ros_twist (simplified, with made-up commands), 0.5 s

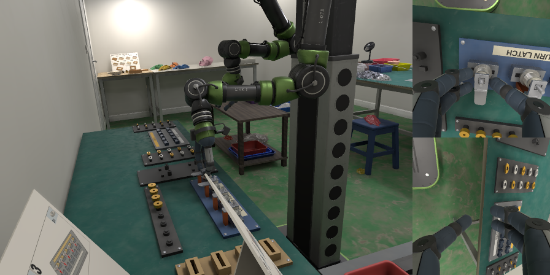R 224 -198 160, 47 7 -88, 87 12 48, 26, tips 0 -22 145, 12 21 147, -12 21 147. L 435 163 55, 1 -7 -100, 3 100 -7, 23, tips 0 21 145, 12 -19 147, -12 -19 147. Base. Camera 706 1006 450, -30 -90 -31, -94 33 -6

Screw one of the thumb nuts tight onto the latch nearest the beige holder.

right_twist: {linear: {x: 0.000, y: 0.000, z: 0.000}, angular: {x: 0.00, y: 0.00, z: 0.00}}
right_gripper: {position: 0.026}
right_thumb: {thumb_x: 0.000, thumb_y: 0.000, thumb_z: 0.000}
right_index: {index_x: 0.000, index_y: 0.000, index_z: 0.000}
right_middle: {middle_x: 0.000, middle_y: 0.000, middle_z: 0.000}
left_twist: {linear: {x: 0.001, y: 0.000, z: 0.045}, angular: {x: 0.00, y: 0.00, z: 0.00}}
left_gripper: {position: 0.026}
left_thumb: {thumb_x: 0.000, thumb_y: 0.000, thumb_z: 0.000}
left_index: {index_x: 0.000, index_y: 0.000, index_z: 0.000}
left_middle: {middle_x: 0.000, middle_y: -0.002, middle_z: -0.003}
cmd_vel: {linear: {x: 0.000, y: 0.000}, angular: {z: 0.000}}
